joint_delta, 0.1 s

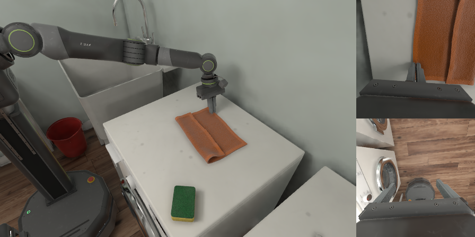R joints 56 -18 62 -5 -116 24, 599 27 99, 0 0 -100, 0 -100 0, 110. L joints 15 69 33 79 -74 -59, 386 782 17, 25 -3 -97, -14 -99 0, 2. Torso joints 733. Camera 917 279 627, -63 39 -67, 56 83 -5

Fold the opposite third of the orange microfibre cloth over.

R499500503499498499500 L441520587518522557498
